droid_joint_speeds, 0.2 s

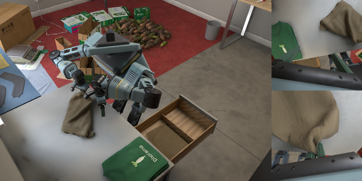R joints 96 43 -89 140 -100 96 -107, 276 -163 232, -14 -7 -99, 41 -91 1, 6. L joints -22 124 71 126 118 -90 40, 374 243 460, 0 -1 -100, -44 -90 0, 110. Torso joints 413. Base. Camera 916 1144 1558, -50 -54 -68, -75 66 2

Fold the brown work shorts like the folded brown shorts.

[0.00, 0.01, 0.00, 0.00, -0.01, 0.00, 0.00, 0.95, 0.00, 0.00, 0.00, 0.00, 0.00, 0.00, 0.00, 0.00, 0.000, 0.000, 0.000, 0.00]
